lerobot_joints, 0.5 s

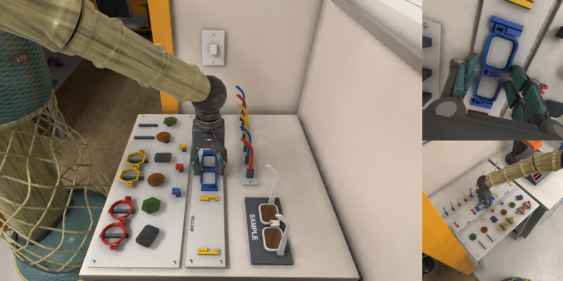R joints 114 13 41 91 -60 -50 -53, 788 -14 24, 0 0 -100, -95 -32 0, 59. Torso joints 735. Base. Camera 990 -554 592, -26 72 -64, 94 34 0
{"j1.pos": 113.8, "j2.pos": 13.0, "j3.pos": 40.9, "j4.pos": 90.9, "j5.pos": -60.1, "j6.pos": -50.2, "j7.pos": -52.6, "grip.pos": 52, "t1.pos": 734.6, "forward.pos": 0.0, "left.pos": 0.0, "turn_left.pos": 0.0}

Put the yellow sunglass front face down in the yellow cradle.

{"j1.pos": 116.3, "j2.pos": 14.2, "j3.pos": 41.1, "j4.pos": 93.9, "j5.pos": -59.9, "j6.pos": -50.5, "j7.pos": -51.6, "grip.pos": 55, "t1.pos": 734.0, "forward.pos": 0.2, "left.pos": 0.0, "turn_left.pos": 0.0}
